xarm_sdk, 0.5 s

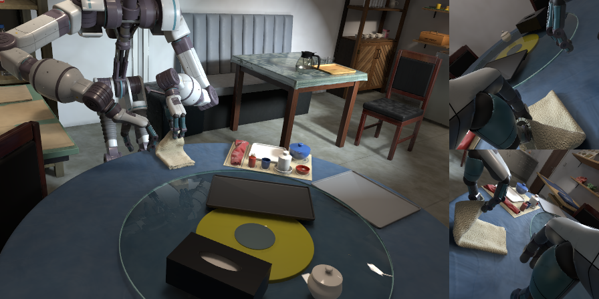R 720 -160 121, 5 13 -99, 35 93 14, 49, tips 21 23 153, 30 93 155, 5 93 155. L 616 35 100, 12 0 -99, -99 -4 -12, 1, tips 19 -45 153, 30 -67 153, 6 -67 153. Base. Camera 2048 -608 794, -76 48 -43, 49 86 9
right.set_servo_cartesian([719.9, -160.3, 120.6, 171.9, 0.0, 159.3])
right.set_gripper_position(351)
right.move_thumb(21.4, 23.4, 153.4)
right.move_index(29.7, 93.0, 155.0)
right.move_middle(5.4, 92.7, 154.6)
left.set_servo_cartesian([616.4, 34.7, 100.3, -173.0, 0.0, -87.8])
left.set_gripper_position(10)
left.move_thumb(19.3, -45.4, 152.8)
left.move_index(30.2, -67.5, 153.3)
left.move_middle(6.4, -66.9, 153.3)
base.move(0.0, 0.0, 0.0)

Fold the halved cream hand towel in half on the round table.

right.set_servo_cartesian([719.9, -160.5, 120.6, 171.8, 0.0, 159.3])
right.set_gripper_position(350)
right.move_thumb(21.6, 23.8, 153.4)
right.move_index(29.6, 93.1, 155.0)
right.move_middle(5.5, 92.3, 154.6)
left.set_servo_cartesian([642.8, 35.1, 92.4, -180.9, -0.1, -88.2])
left.set_gripper_position(0)
left.move_thumb(22.8, -63.4, 146.5)
left.move_index(29.2, -58.5, 150.0)
left.move_middle(6.6, -63.5, 152.0)
base.move(0.1, 0.1, 0.0)
